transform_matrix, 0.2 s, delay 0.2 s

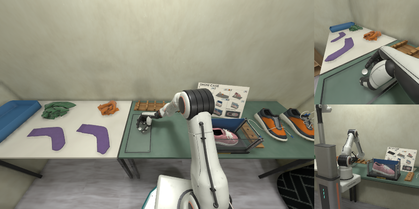R 495 384 32, -55 39 -74, 58 81 -1, 25, tips 22 34 177, 22 99 178, 9 62 106, -14 57 94, -30 56 85. Base. Camera 24 171 763, 72 12 -68, 16 -99 0
matrix: -0.601 0.581 -0.549 0.495 0.435 0.814 0.385 0.384 0.670 -0.007 -0.742 0.032; gripper: 0.025; thumb: 0.022 0.034 0.177; index: 0.022 0.099 0.178; middle: 0.009 0.062 0.106; ring: -0.014 0.057 0.094; little: -0.030 0.056 0.085
base: 0.000 0.000 0.000

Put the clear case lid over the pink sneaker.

matrix: -0.602 0.583 -0.546 0.496 0.437 0.812 0.386 0.384 0.668 -0.007 -0.744 0.029; gripper: 0.022; thumb: 0.022 0.038 0.177; index: 0.022 0.097 0.178; middle: 0.009 0.062 0.105
